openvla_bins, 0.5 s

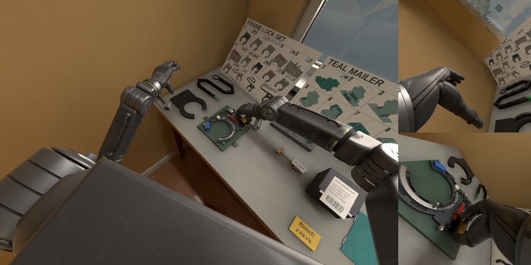R 208 -60 688, 13 43 89, -66 -63 40, 27, tips 13 19 104, 20 58 106, 5 58 106, -8 36 47, -18 35 43. L -96 -209 572, 28 -16 95, -28 93 24, 81, tips 13 10 103, 18 -89 104, 3 -90 105, -11 -90 102, -24 -88 86. Base. Camera 1368, 0 -54 -84

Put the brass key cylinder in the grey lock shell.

129 128 131 114 113 137 38 128 128 128 128 128 128 128 128 128 128 128 128 128 128 128 128 128 128 128 128 128 255 128 128 128 128 128 128 128 128 128 128 128 128 128 128 128 128 128 128
